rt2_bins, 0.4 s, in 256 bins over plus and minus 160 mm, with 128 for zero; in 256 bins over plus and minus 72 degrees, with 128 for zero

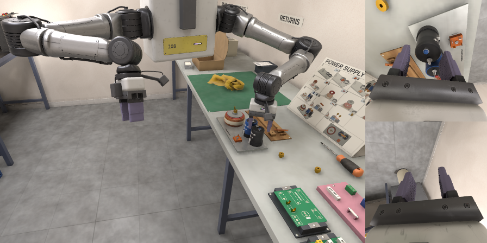R 485 -329 1110, 40 -8 -91, 90 24 37, 46. L 456 161 946, 2 1 -100, -66 -75 -2, 58. Base. Camera 1048 -411 1429, -79 33 -52, 38 92 0

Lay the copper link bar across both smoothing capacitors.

0 128 128 128 128 128 128 130 117 182 145 121 113 177 178 128 128 128
